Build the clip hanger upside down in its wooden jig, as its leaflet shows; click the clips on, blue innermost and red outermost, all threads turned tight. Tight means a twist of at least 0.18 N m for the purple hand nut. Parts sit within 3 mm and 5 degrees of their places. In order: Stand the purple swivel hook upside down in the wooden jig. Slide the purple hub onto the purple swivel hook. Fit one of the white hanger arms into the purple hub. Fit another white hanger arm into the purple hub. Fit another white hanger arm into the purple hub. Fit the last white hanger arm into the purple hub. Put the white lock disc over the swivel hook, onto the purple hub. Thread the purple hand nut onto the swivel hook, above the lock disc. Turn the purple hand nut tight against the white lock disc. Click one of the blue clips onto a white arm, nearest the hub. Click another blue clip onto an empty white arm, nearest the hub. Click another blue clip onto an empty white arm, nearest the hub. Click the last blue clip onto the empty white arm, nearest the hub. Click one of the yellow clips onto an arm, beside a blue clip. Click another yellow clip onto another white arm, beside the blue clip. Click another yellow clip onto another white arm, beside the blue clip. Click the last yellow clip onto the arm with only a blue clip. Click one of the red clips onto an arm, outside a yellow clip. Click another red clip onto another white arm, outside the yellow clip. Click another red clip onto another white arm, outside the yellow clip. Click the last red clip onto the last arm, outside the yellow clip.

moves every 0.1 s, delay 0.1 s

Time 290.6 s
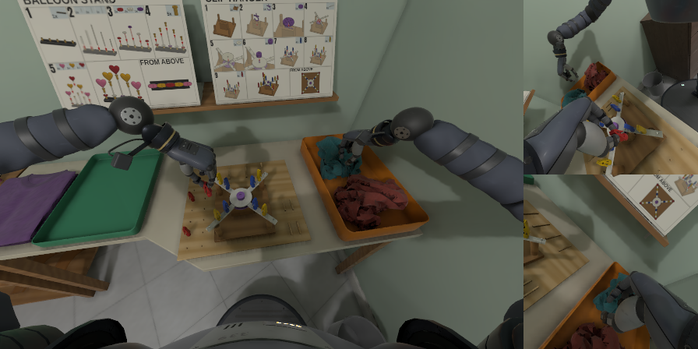C549 R571607357500600500468500595007t515531625i516563626m506544574r490540566l479539560e629569271 L464598321499600501400499506000t515465624i516444625m507455563r490458557l478459551e375548277 E500549

L554505490500518500500e537499541
L554506489500518499500e543501540
L554506489500518499500e546503537
L555506490500518499500e550502534
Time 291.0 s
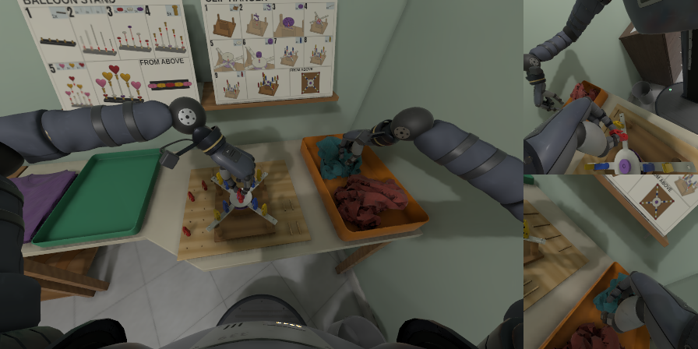C549 R571607357500600500468500595007t515531625i516563626m506544574r490540566l479539560e629569271 L488600317499600500406499534000t515465624i516444625m507455563r490457556l478458551e391547295 E500549

L550512491500517500500
L541523492500514500500
L527531494500509499500
L511533497
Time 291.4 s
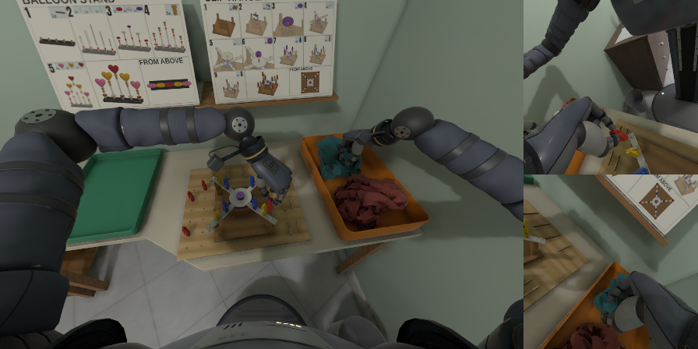C549 R571607357500600500468500595007t515531625i516563626m506544574r490540566l479539560e628569271 L508607313499600500416499555000t515465624i516444625m507455563r490457556l478458551e412550308 E500549

L501525499e503511502
L499512500
hold
Lt503486495
